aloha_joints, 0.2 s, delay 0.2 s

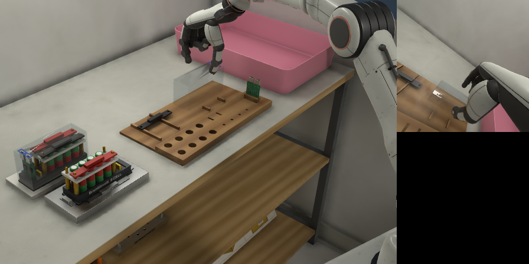R joints 8 46 55 8 54 -51, 874 -33 903, 2 1 -100, 95 31 2, 43, tips 22 22 176, 21 111 178, 9 61 105, -14 57 93, -31 56 84. Torso joints 393. Camera -343 787 1604, 70 -47 -54, -54 -84 4
[0.140, 0.806, 0.952, 0.143, 0.936, -0.888, 0.32, 0.022, 0.022, 0.176, 0.021, 0.111, 0.178, 0.009, 0.061, 0.105, -0.014, 0.057, 0.093, -0.031, 0.056, 0.084, 0.393]

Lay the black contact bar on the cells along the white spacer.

[0.140, 0.807, 0.943, 0.135, 0.948, -0.886, 0.32, 0.022, 0.022, 0.176, 0.021, 0.112, 0.178, 0.009, 0.061, 0.105, -0.014, 0.057, 0.094, -0.030, 0.055, 0.084, 0.393]
